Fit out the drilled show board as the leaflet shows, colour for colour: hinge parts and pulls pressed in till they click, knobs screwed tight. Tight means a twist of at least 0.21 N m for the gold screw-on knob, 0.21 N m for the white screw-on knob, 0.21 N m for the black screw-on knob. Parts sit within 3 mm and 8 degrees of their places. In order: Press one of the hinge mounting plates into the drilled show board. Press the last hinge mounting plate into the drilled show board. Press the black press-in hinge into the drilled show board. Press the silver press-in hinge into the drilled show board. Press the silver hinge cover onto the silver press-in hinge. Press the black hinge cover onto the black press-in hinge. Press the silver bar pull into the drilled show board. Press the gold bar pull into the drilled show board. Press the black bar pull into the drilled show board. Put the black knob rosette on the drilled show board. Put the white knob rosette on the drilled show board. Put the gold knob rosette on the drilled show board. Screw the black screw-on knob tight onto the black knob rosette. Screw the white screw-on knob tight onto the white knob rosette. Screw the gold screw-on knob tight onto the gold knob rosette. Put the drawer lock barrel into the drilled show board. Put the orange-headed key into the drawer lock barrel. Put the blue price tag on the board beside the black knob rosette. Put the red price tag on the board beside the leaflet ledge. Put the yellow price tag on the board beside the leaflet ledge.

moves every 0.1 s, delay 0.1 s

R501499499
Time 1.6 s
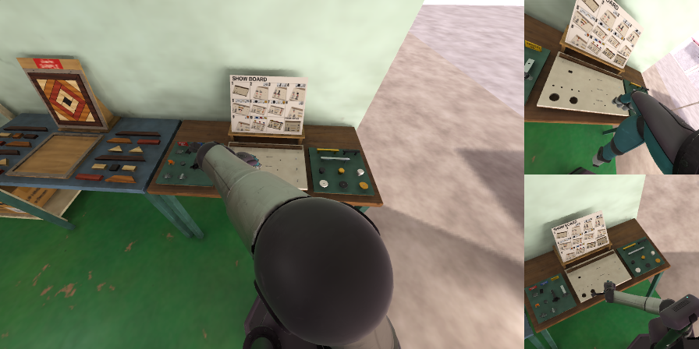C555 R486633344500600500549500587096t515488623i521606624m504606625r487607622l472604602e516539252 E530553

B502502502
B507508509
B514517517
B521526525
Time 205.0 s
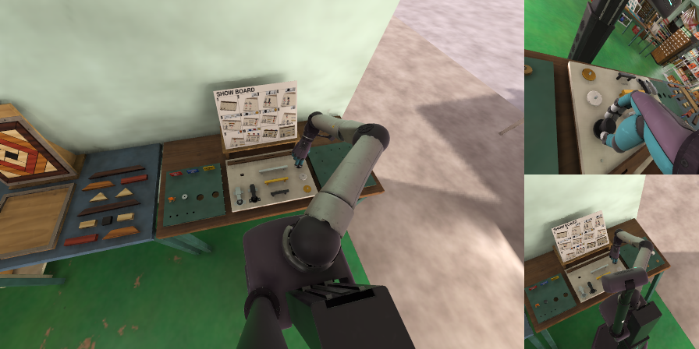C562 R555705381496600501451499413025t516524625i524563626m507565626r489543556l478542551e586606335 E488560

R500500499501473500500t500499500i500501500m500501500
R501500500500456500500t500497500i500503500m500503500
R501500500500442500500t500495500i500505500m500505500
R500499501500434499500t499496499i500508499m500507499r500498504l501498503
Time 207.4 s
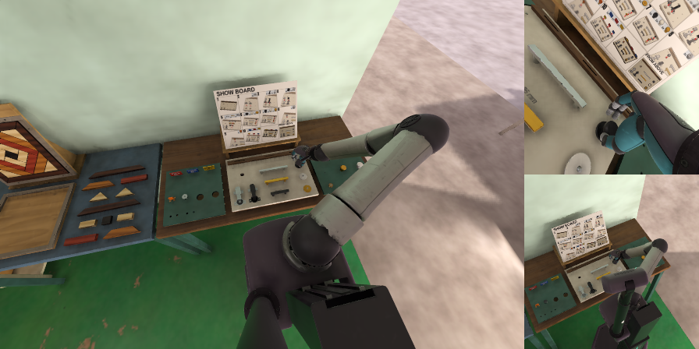C562 R553705382501600500436500577035t516521624i524572626m507572625r490541566l478539559e601585316 E488560

R507499498500429501500t497503500
R506499499500429501500
R504499499500429501500
R503498499499429501500
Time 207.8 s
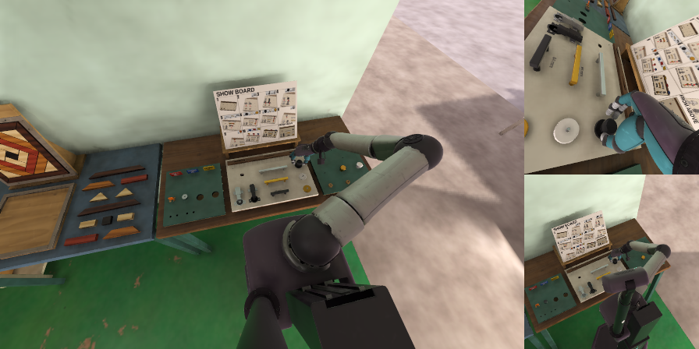C562 R554705382501600502400501509034t514523625i524572626m507572625r490541566l478539559e604598317 E488560

R502498499499429500500
R501498500498429500500
R501498500498429500500
R500498500498429500500
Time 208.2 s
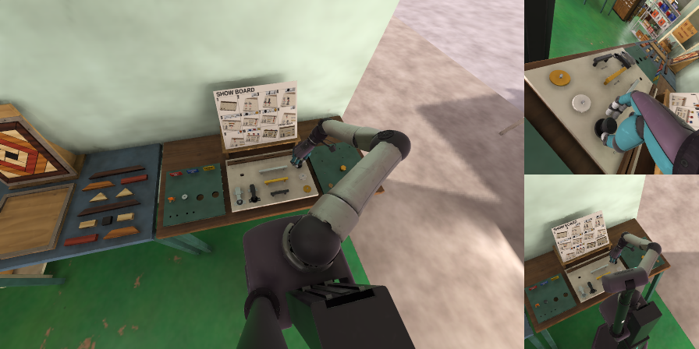C562 R555705381500600502424501435033t514523625i524572626m507572625r490541566l478539559e593605330 E488560

R500498500498431499500t500501499
R499498501499438499500e461501526
R499498501499449499500t501501499
R499498500499466499500
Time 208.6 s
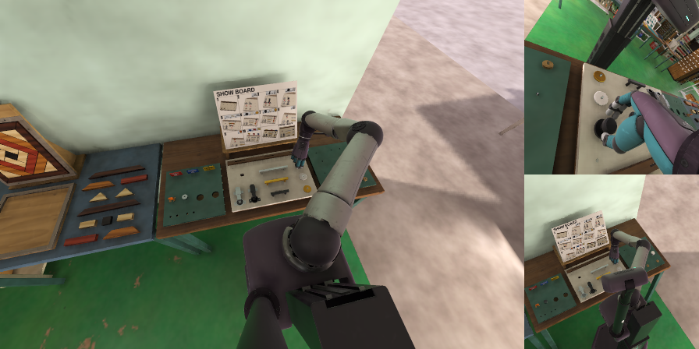C562 R556705382500600501484501401034t514523624i524572626m507572625r490541566l478539559e580606339 E488560

Rt501500500
hold
hold
hold
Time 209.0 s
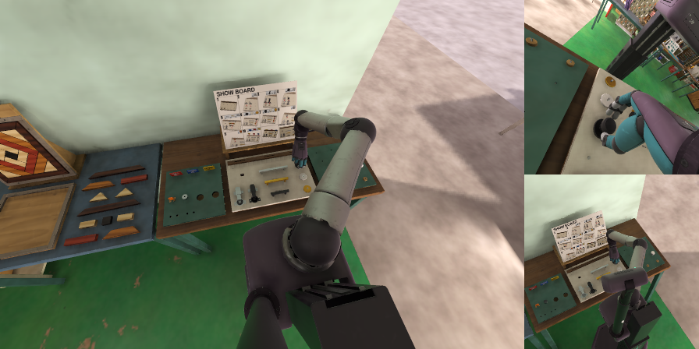C562 R555705382500600500500500400034t515522624i524572626m507572625r490541566l478539559e578605341 E488560

R500499500500500500500
Rt500500501
hold
Rt500504500i499493499m500496500
Rt500506500
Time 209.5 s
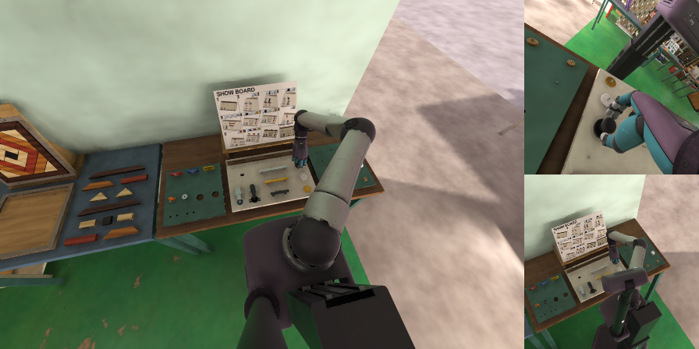C562 R556705382500600500500500400033t515523625i524571626m507571625r490541566l478539559e577605341 E488560

Ri500494500m500496501
Rt499500500i500496500m500496500
R500500498t500499499i500501500m500495500
Rt500504499i500499499m500499499
Rt501510498i500497499m500499499r500500499l501500499
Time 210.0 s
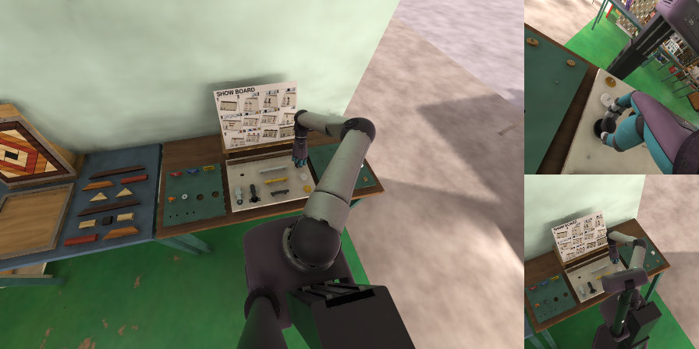C562 R556705382500600500500500400028t515523625i524566625m507566626r490541566l478539559e578605341 E488560

Rt501515497i499494499m500497498r500500497l501501497
R500499499500502500500t501511498i499496499m500497499
R500499498500513500500r500500497
R499499498500527500500t501511498i499496499m499496499r500500497l501500498
